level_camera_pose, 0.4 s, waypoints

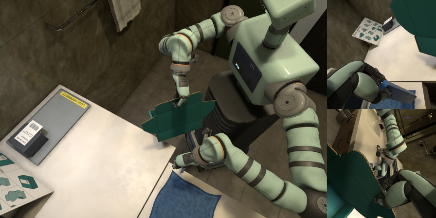R 32 590 361, -33 94 -11, 29 -1 -96, 0, tips 12 34 104, 18 44 105, 3 44 104. L 54 738 174, 0 100 0, 98 0 21, 10, tips 14 -27 104, 19 -49 105, 4 -49 105. Base. Camera 1757, -2 87 49, 100 2 0
R508647340467594489529499404000t500500500i500500500m500500500 L514685293500600500598500521010t500500500i500500500m500500500 B500500500

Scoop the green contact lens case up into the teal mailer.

R508648340467594489529499404000t502526486i498482490m501493496 L513685293500600500598500521000t502482493i499513495m500505498 B418578384
